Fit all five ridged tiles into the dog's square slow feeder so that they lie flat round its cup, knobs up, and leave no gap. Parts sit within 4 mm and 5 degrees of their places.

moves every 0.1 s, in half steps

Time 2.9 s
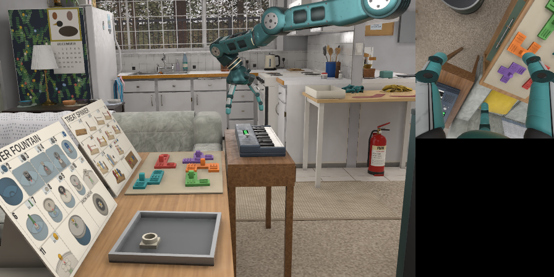C513 R526559630500600500400500507148t500416653i573542653m427542653e555481589

hold
B500500494
B500500479
R502500502 B500500461
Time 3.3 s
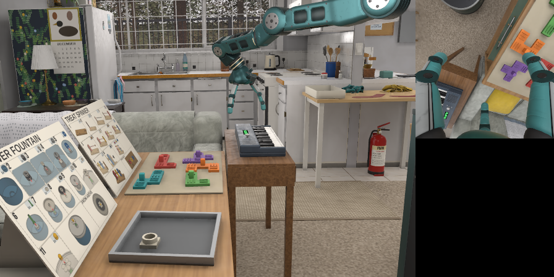C513 R530559634500600500401500511148t500416653i573542653m427542653e557481591

B500500448
B500500446
B500500454
B500500470
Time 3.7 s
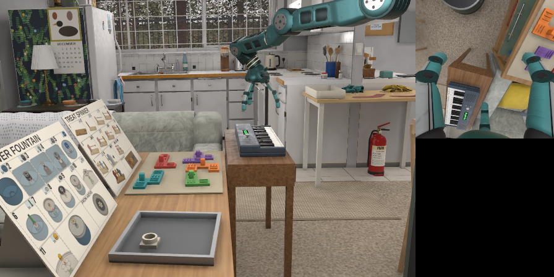C513 R547559650500600500403500525148t500416653i573542653m427542653e567481603

B501500489
R494498495 B509500500
R495500497 B521500504
B534500504
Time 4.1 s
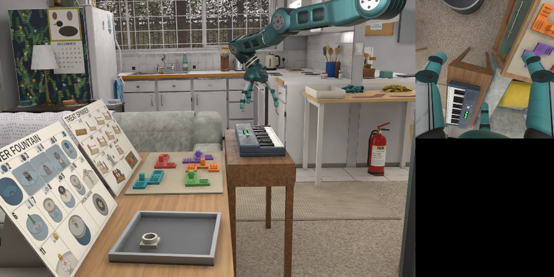C513 R542558651499600500403499526148t500416653i573542653m427542653e564481606

B544500505
B553500506
B559501507
B562501507
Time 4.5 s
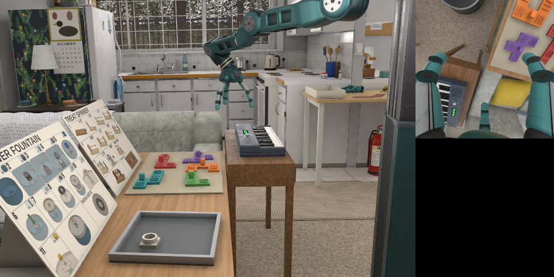C513 R515559656500600500403500524148t500416653i573542653m427542653e541481610

B562500505
B559500504
B552500506
B544500505
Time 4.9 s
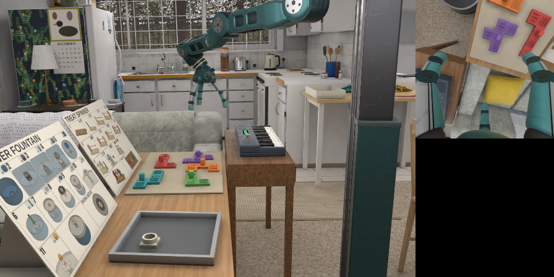C513 R489559660500600500403500523148t500416653i573542653m427542653e515481615

B534500503
B521500502
B508500501
hold
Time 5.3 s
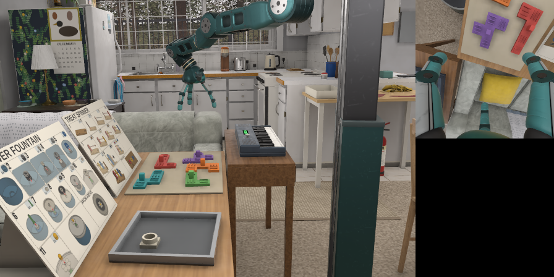C513 R481559661500600500402501522148t500416653i573542653m427542653e505481617

hold
hold
hold
hold
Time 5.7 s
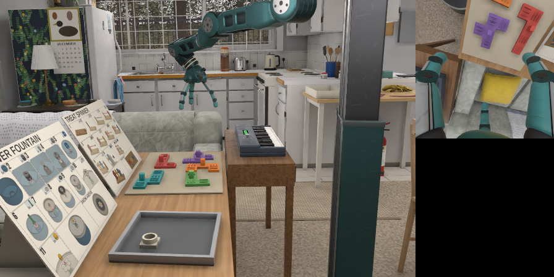C513 R482559661500600500402500522148t500416653i573542653m427542653e505481617

hold
hold
hold
E508497
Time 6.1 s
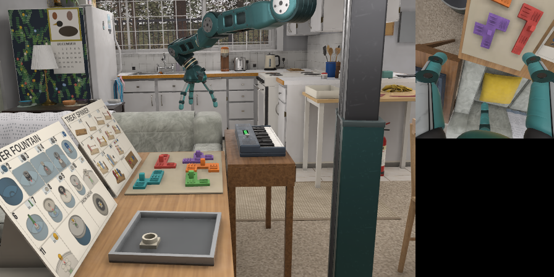C513 R482559661500600500402500522148t500416653i573542653m427542653e505481617

E530490
E556482
E570478
E561481
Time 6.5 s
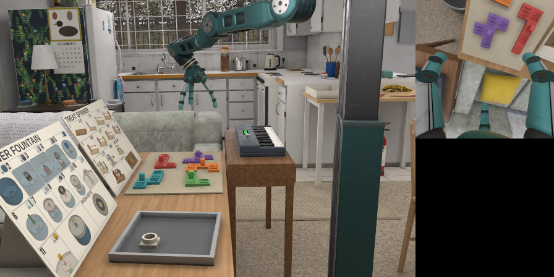C513 R482559661500600500402500522148t500416653i573542653m427542653e505481617

hold
hold
hold
hold
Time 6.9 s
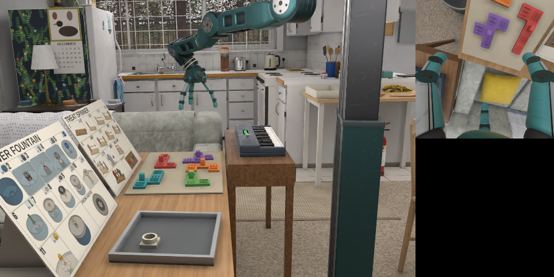C513 R482559661500600500402500522148t500416653i573542653m427542653e505481617

hold
hold
hold
R490500496500490500500t500505500i496498500m504498500
R482502493500480500500t500510500i491495500m509495500
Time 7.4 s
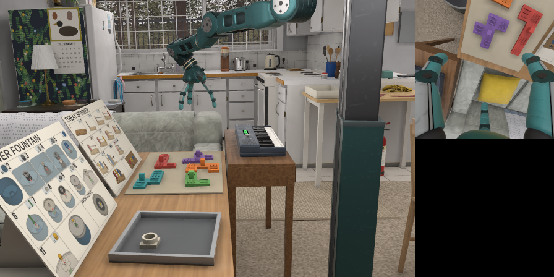C513 R481559661500600500401500517146t500419653i570541653m430541653e504481616

R486502493500484500500t500511500i490494500m510494500
Rt500509500i491495500m509495500
Rt500507500i491495500m509495500
Rt500505500i491495500m509495500
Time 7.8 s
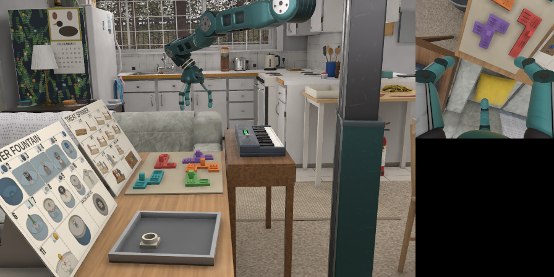C513 R480559660500600500401500512119t500431653i558534653m442534653e503480615

Rt500505500i491495500m509495500
Rt500506500i491495500m509495500
Rt500508500i490494500m510494500
Rt500508500i490494500m510494500
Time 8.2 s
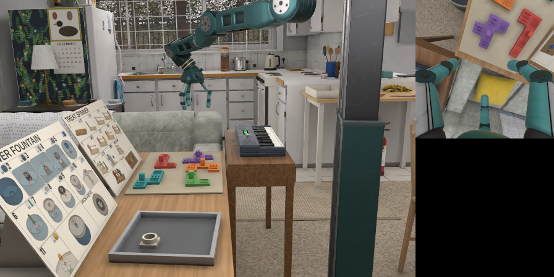C513 R480559660500600500401500512097t500439653i547527653m453527653e503480615

Rt500508500i490494500m510494500
Rt500508500i490494500m510494500
Rt500508500i490494500m510494500
Rt500508500i489494500m511494500
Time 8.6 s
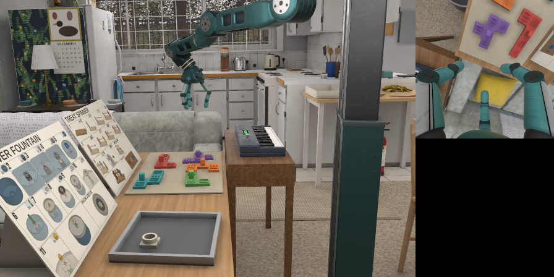C513 R480559660500600500401500512072t500449653i535520653m465520653e503480615

Rt500511500i489494500m511494500
Rt500512500i495497500m505497500
Rt500512500i496498500m504498500
Rt500512500
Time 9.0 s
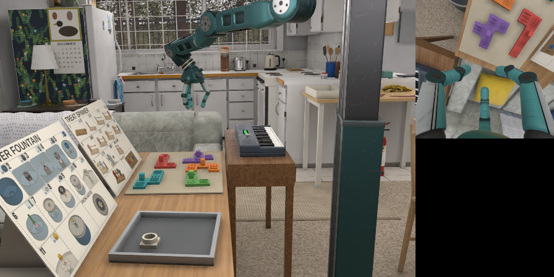C513 R480559660500600500401500512051t500463653i528516653m472516653e503480615

Rt500505498i491495497m509495497
Rt500502500i499499500m501499500
Rt500502500
R498502498500498500500i503502501m497502501
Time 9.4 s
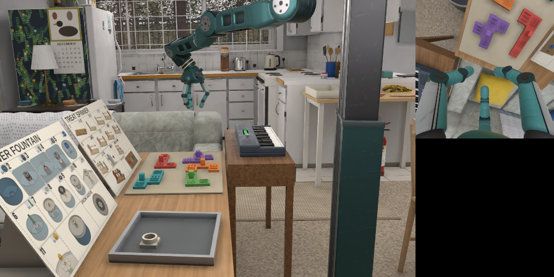C513 R480559660500600500401500512043t500468653i525514653m475514653e503480615

R494506498500496500500
R488514495500492502500t500501500
R484522493500490502500
R482526491500486502500
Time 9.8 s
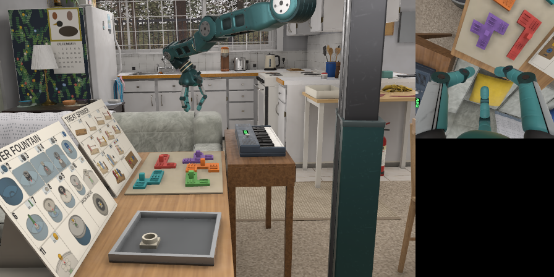C513 R477563659499600500400499506044t500470653i526515653m474515653e503485614

R479532489500482504500e495554486
R477536487500480504500e499566478
R477542479500478504500e501570474
R477542475500474504500e502570470
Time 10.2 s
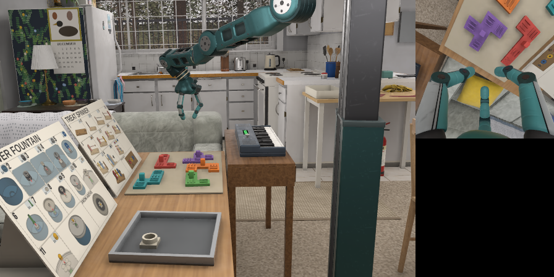C513 R472571655496600499401496490044t500470653i526515653m474515653e502497609

R480546469500472504500
R484548465500470504500
R488546459500468504500
R494544454500468502500
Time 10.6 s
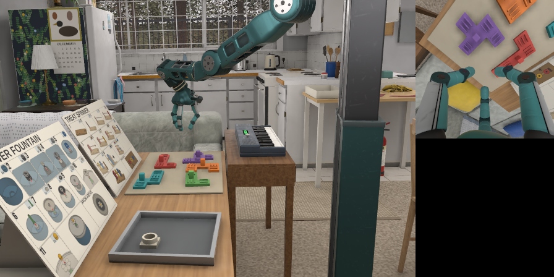C513 R469581647494600497406494467044t500470653i526515653m474515653e504514601

R501542450502468502500
R509538446502468502500
R515534443500468500500
R521530443502468500500
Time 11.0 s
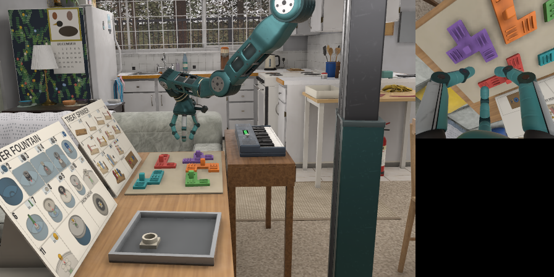C513 R471589635495600497417494444044t500470653i526515653m474515653e511531589

R525526443502470500500
R531520445502472498500
R535514448502472498500
R537512450502474498500
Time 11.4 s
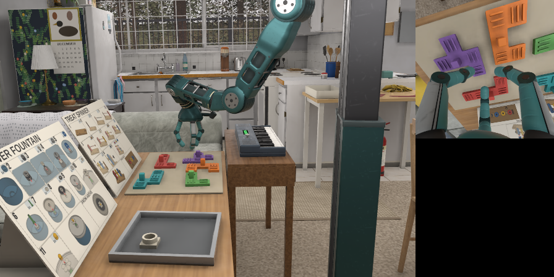C513 R478593623496600498431496428044t500470653i526515653m474515653e521543577

R536508456502476496500
R536504460502478496500
R534500466502482496500
R530498469502486498500
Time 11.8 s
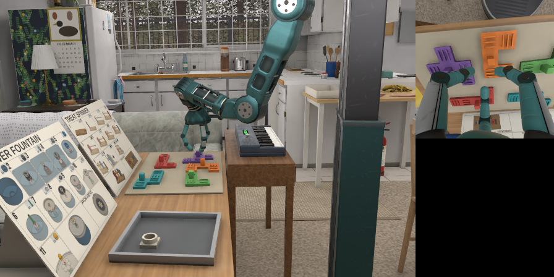C513 R486594615499600499443499418044t500470653i526515653m474515653e531550568

R525498475500488498500
R521500483500490498500
R515500489500494498500
R506500494
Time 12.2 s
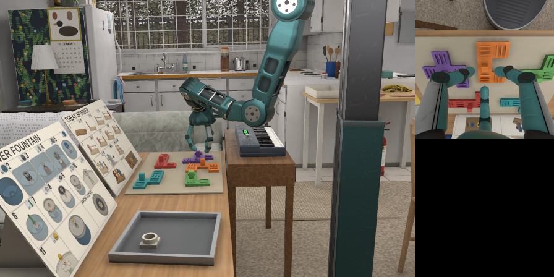C513 R490593611500600500448500414044t500470653i526515653m474515653e536552565

R502500498
hold
hold
R500514500500498500500t500504500i496498500m504498500
R502528502t500505500i495497500m505497500
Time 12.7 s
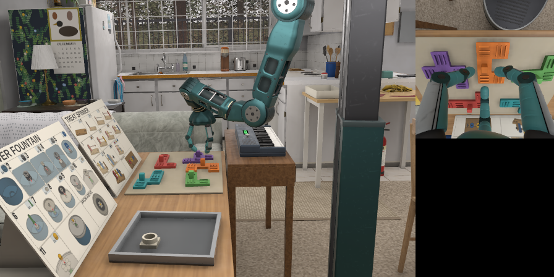C513 R490595611500600500449500414042t500470653i526515653m474515653e536552564

R502542502t500505500
R500548502t500505500i495497500m505497500
R500540502t500505500i495497500m505497500
R500524502t500505500i495497500m505497500
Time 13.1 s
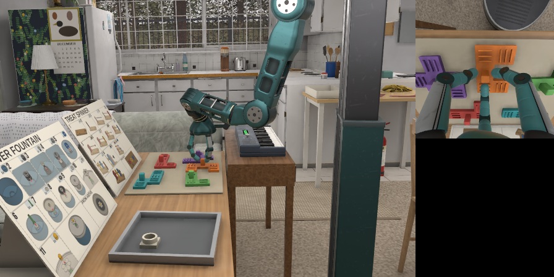C513 R490604611500600500449500414029t500477653i519511653m481511653e538553564

R500510500t500505500i495497500m505497500
Rt500505500i495497500m505497500
R500500500502500500500t500505500i499500500m501500500
Rt500505500m500500499
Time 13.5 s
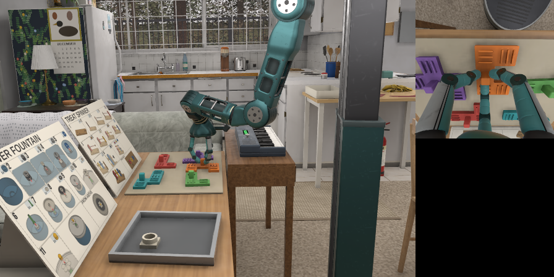C513 R490605611500600500449500414020t500483653i516509653m484509654e538553564

Rt500502499i495497498m505497498
Rt500506496i487493494m513493494
Rt500511494i481489490m519489490
Rt500514493i480489488m520489489
R500498500
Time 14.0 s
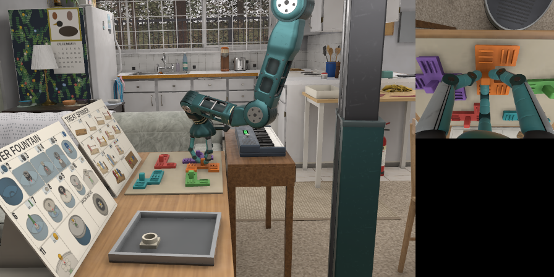C513 R490605612500600500449500414017t500485652i515509653m485508653e538553563

R500482500
R498462496
R483442477500496500500
R466430452500490500500
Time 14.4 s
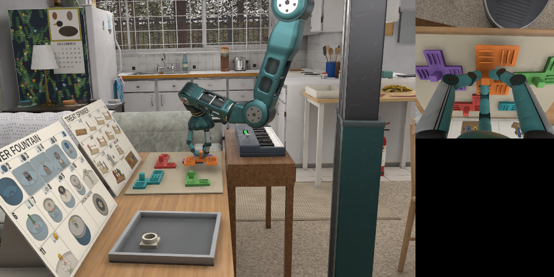C513 R487595608500600501451500413016t500485652i515509653m485508653e537553563

R448446425502484502500
R433472405502480504500
R431490392504476506500
R437498389505476510500
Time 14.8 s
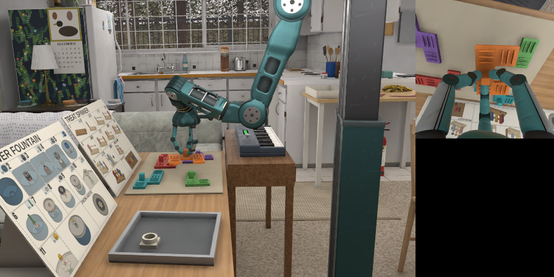C513 R473590587496600504465502406016t500485652i515509653m485508653e532552558

R444502385503476512500
R448502383501476512500
R448500381499478510500
R446500383498482508500
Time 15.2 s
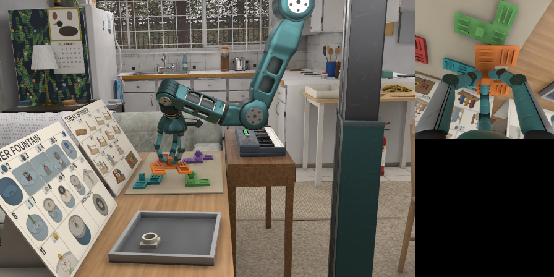C513 R461590561487599504482502402016t500485652i515509653m485508653e529551549

R444502385496486506500
R442500387494488506500
R442498387492492504500m519491490
R444496385492498504500m519491490
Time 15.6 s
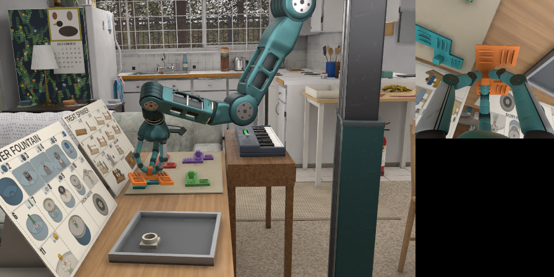C513 R449590536484599500489498401016t500485652i515509653m485508653e519546540

R450496383490504501500m519491490
R456498382488510499500m519491490
R468498378488520499500m519491490
R482498375486530499500m519491490
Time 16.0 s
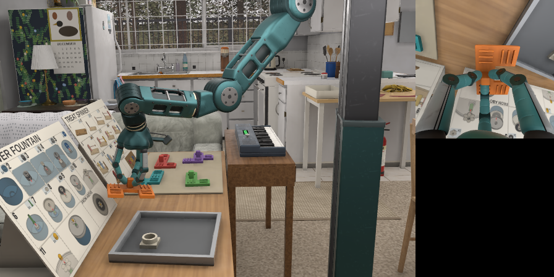C513 R440590509484599494477490403016t500485652i515509653m485508653e506533526

R504500376486540495500m519491490
R524500379484552493500m519491489
R542502384482564495500m519491489
R554504391480572497500m519491489
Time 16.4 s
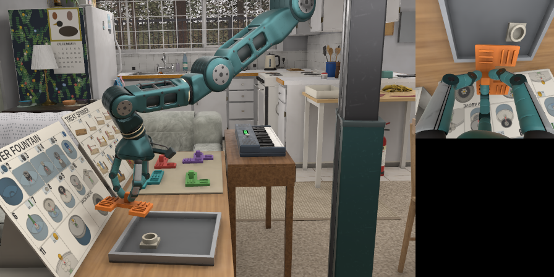C513 R446590482483598489439481423016t500485652i515509653m485508653e499517512

R559506401480576495500m519491490
R562504413480578493500m519491490
R564502425482580491500m519491490
R569504437483578487500m519491490
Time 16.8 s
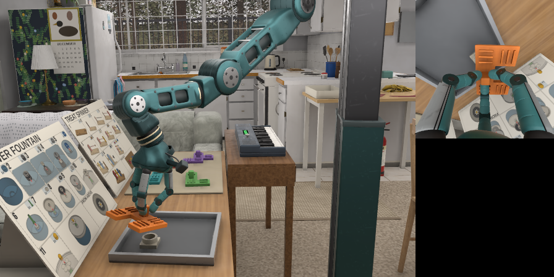C513 R460591463481597488406478473016t500485652i515509653m485508653e504519507

R580502454487576481500m519491490
R592500471495574476500m519491489
R601500491503570472500m519491489
R604504507509566472500m519491489
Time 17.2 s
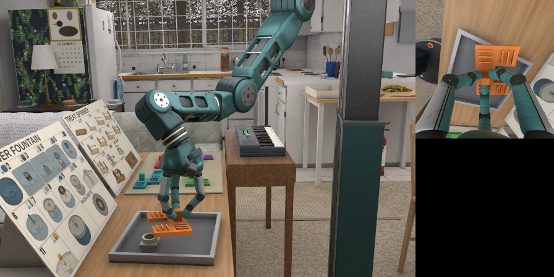C513 R481591458493600495404495527016t500485652i515509653m485508653e514531510

R582510510511560481500m519492490
R554514503506550490500m519492490
R528516497502534496500m519492490
R512516497500520498500i480490489m519492490
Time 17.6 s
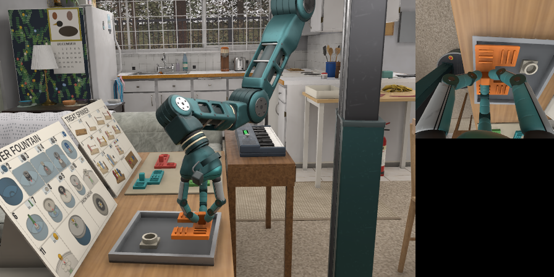C513 R492594459500600501417499556016t500485652i515509653m485508653e523540515

R502510498500510500500i480490489m520492490
Ri480490489m520492490
R500500502m520492489
Ri480490489m520492489
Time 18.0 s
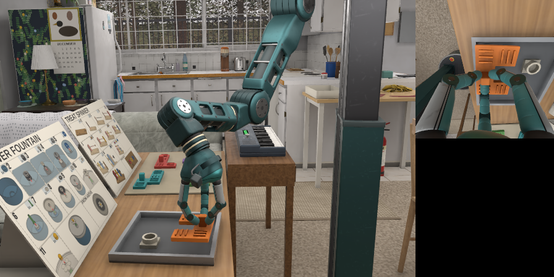C513 R492595459500600501419499558016t500485652i515509653m486508653e524540515

Ri480490489m520492489
Ri480490489m520492489
Ri480490488m520492489
R500498500i480490489m520492489
Ri480490489m520492489
Ri480490489m520492489
R500502500i480490489m520492489
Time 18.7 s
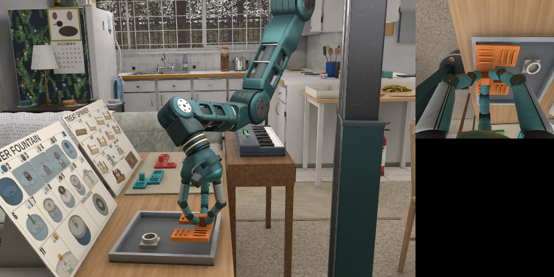C513 R492595459500600501419499558016t500485652i515509653m486508653e524540515

R498510502500498500500i480490489m520492489
R496518504502496502500i480490489m520493489
R496526502i480490489m520493489
R498528500500498502500i480490488m520493489
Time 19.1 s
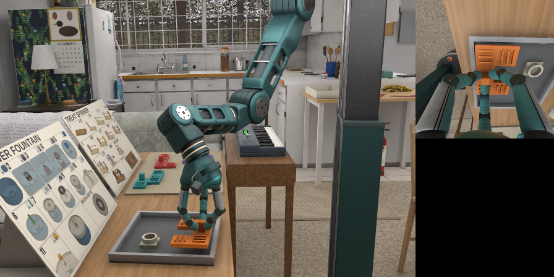C513 R491599459499600502418498557016t500485652i515509653m486508653e524540515

R500526502i480490488m520493489
R502524502i480490488m520493489
R500520500i480490488m520493489
R500516500i480490488m520493489
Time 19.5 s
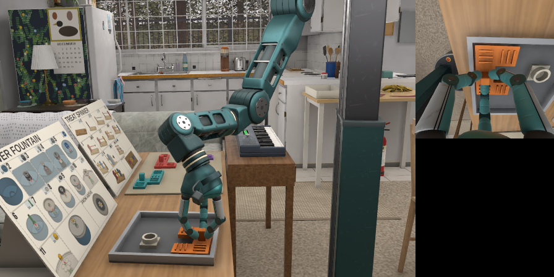C513 R491604459498600501417498556016t500485652i515509653m486508653e524540515

R502512498i480490488m520493489
R502508498i480490488m520493489
Ri480490488m520493489
Rt501512494i480490489m520493490
Ri480490489m520493490
Ri480490488m520493489
Ri480490488m520493489
Ri480490488m520493489
Rt501512494i480490489m520493490
Rt501512494i480490489m520493490
Rt500509496i484492492m515495493
R500502500t500503499i495497498m505498498
Rt500499500i501500500m499500500
R500504500t500499500
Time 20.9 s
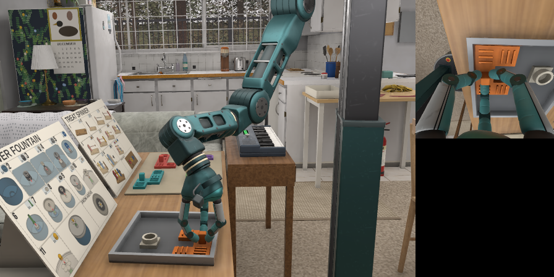C513 R491606459498600501417498556019t500484652i516509653m485509653e524540515

R500504500t500498500i501501500m499501500
R500502500t500498500i502501500m498501500
R500496500t500494499i505503499m495503499
R500478500t500489500i509505499m490506499
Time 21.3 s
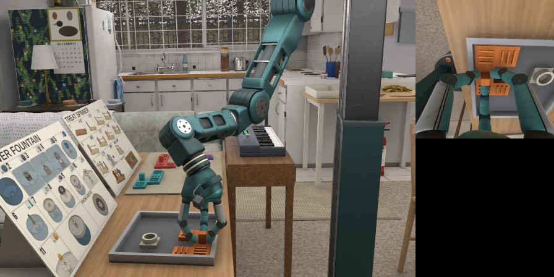C513 R491606459498600501417498556024t500481652i519511653m482510653e524540515

R500460506500502500500t500489500
R494450536500514500500
R486450571500528500500m498501500
R479468605500538500500
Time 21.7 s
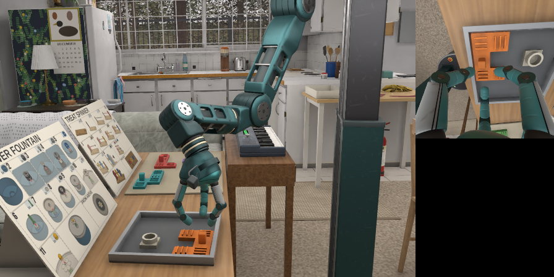C513 R490596466498600501424498565044t500470652i526515652m474515652e526544521

R476490627500546500500
R475502635500548500500
R477504633500548500500
R479504633500546500500
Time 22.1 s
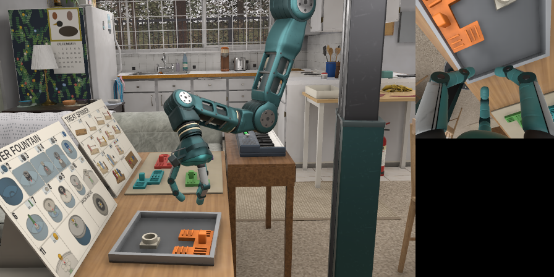C513 R485595495498600500451499587044t500470652i526515652m474515652e534552539

R481502635500544500500
R481500635502544500500
R481500635502544500500
R483502635502544500500
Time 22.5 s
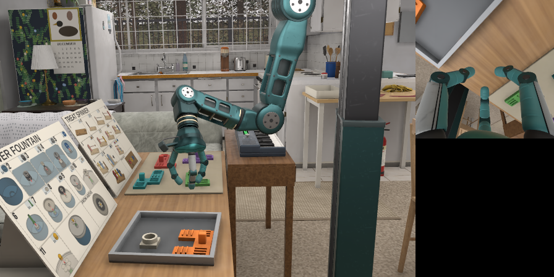C513 R481595524499600500482500598044t500470652i526515652m474515652e541555549

R483502637502542500500
R483502635502542500500
R483502635502542500500
R483504635502540500500
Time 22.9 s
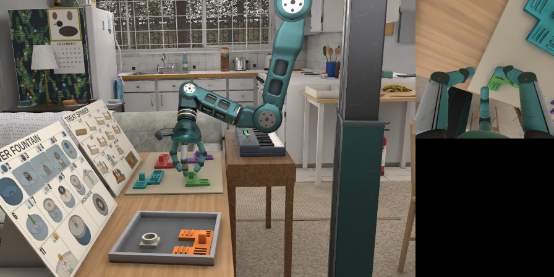C513 R477595553499600500514500599044t500470652i526515652m474515652e542555556

R485504637502536500500
R487504638502534500500
R491502638502532500500
R495502638502528500500
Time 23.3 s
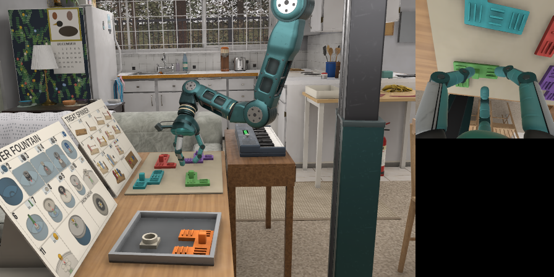C513 R475596583499600500539500592044t500470652i526515652m474515652e537553565

R501500638500524500500
R507498637500518498500
R513496635502512498500
R521494633
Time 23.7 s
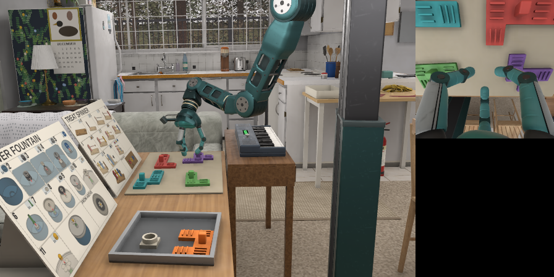C513 R477595613500600499552501585044t500470652i526515652m474515652e531546581

R528494630502500500500
R526496611502496500500
R524500587502494500500
R515506555
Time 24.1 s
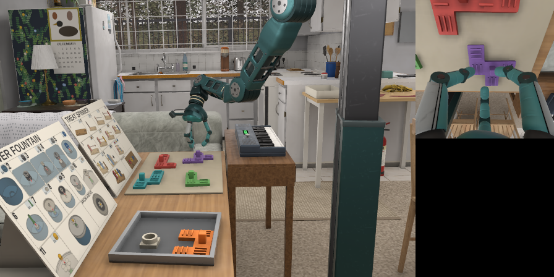C513 R482595637500600499550501587044t500470652i526515652m474515652e528536598

R509508528502498500500
R504506508
hold
hold
